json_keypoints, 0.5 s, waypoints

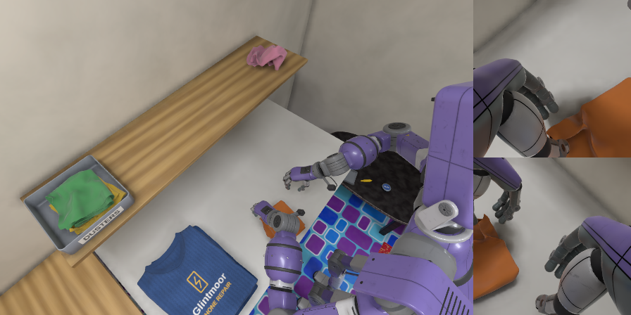R 428 -74 878, 0 9 -100, 91 42 4, 31, tips 15 24 124, 21 70 125, 4 70 125, -12 70 122. L 458 84 821, 0 -5 -100, -98 21 -1, 35, tips 15 -22 124, 21 -72 125, 4 -72 125, -12 -72 122. Base. Camera 305 451 1826, 36 -42 -83, -76 -65 0
{"right": {"points": [427.7, -83.8, 997.6, 405.3, -84.1, 877.0, 451.3, -62.9, 879.1], "thumb": [15.0, 23.9, 124.2], "index": [21.1, 69.8, 125.1], "middle": [4.4, 69.5, 125.1], "ring": [-12.4, 69.6, 121.9]}, "left": {"points": [457.5, 90.8, 940.4, 430.5, 90.2, 820.2, 484.6, 78.4, 820.9], "thumb": [15.0, -21.6, 124.2], "index": [20.9, -72.1, 125.1], "middle": [4.2, -71.8, 125.1], "ring": [-12.5, -72.3, 121.6]}, "base": [0.0, 0.0, 0.000]}

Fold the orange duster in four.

{"right": {"points": [427.8, -83.8, 997.5, 405.4, -84.2, 877.0, 451.3, -63.0, 879.0], "thumb": [15.1, 23.4, 124.6], "index": [21.0, 70.1, 125.3], "middle": [4.3, 69.8, 125.3], "ring": [-12.2, 68.8, 121.9]}, "left": {"points": [459.9, 93.4, 960.0, 432.9, 92.7, 839.9, 486.8, 80.9, 840.5], "thumb": [14.9, -21.7, 124.2], "index": [20.9, -72.0, 125.1], "middle": [4.2, -71.4, 125.1], "ring": [-12.9, -72.3, 121.2]}, "base": [0.1, -0.1, 0.000]}
